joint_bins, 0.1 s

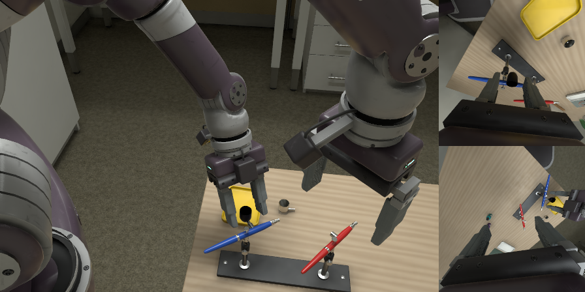R joints 23 8 27 98 0 46 -23, 395 -331 1136, 0 0 -100, 0 100 0, 94. L joints -34 46 38 65 50 31 -113, 408 -152 930, -10 -41 -91, 97 -23 0, 50. Torso joints 834. Camera 78 -477 1534, 46 56 -69, 76 -64 -1

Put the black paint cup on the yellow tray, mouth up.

128 128 128 128 128 128 128 255 128 127 129 128 130 127 126 135 128
